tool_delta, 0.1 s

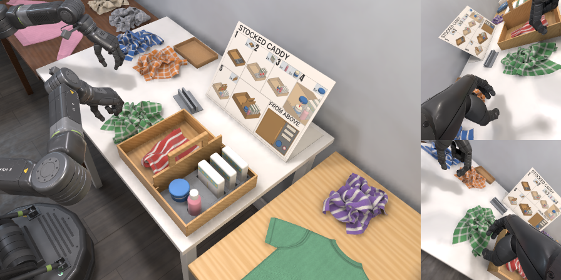R -323 840 832, 0 100 0, 74 0 67, 30, tips 15 25 124, 24 69 125, 6 69 125, -9 41 66, -21 39 59. L -363 841 1094, -1 100 -1, -98 -1 18, 29, tips 15 -25 124, 23 -69 126, 6 -69 125, -10 -40 66, -21 -39 59. Base. Camera 1805, 1 76 65, 100 -1 0

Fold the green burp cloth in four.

R521498515500500503501t500500500i500500500m500500500l500500500 L522462516501500516501t500500500i500500500m500500500r500499500l500500500
